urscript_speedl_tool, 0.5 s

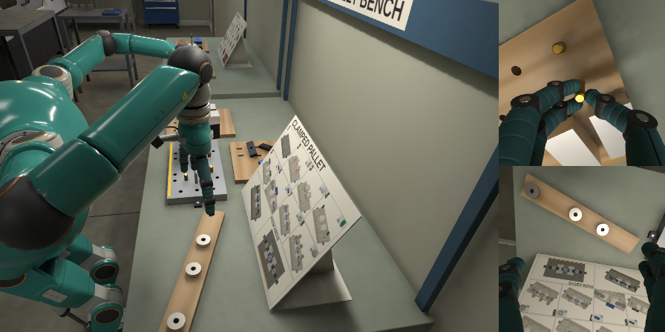R -89 403 520, 0 100 0, -40 0 92, 126, tips 0 -75 146, 12 74 147, -12 74 147. L -255 603 1340, -1 100 0, 33 0 94, 2, tips 0 12 145, 12 -9 147, -12 -6 147. Base. Camera 663, 2 56 83, 100 -3 0

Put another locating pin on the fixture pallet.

speedl(in_tool([0.000, 0.000, 0.000, 0.00, 0.00, 0.00]), a=5) # right
rq_move(0) # right
set_thumb([0.000, 0.000, 0.000]) # right
set_index([0.000, 0.000, 0.000]) # right
set_middle([0.000, 0.000, 0.000]) # right
speedl(in_tool([-0.073, -0.134, -0.158, -0.01, 0.00, 0.77]), a=5) # left
rq_move(255) # left
set_thumb([0.000, 0.000, 0.000]) # left
set_index([0.000, 0.000, 0.000]) # left
set_middle([0.000, 0.000, 0.000]) # left
set_base([0.000, 0.000, 0.000])
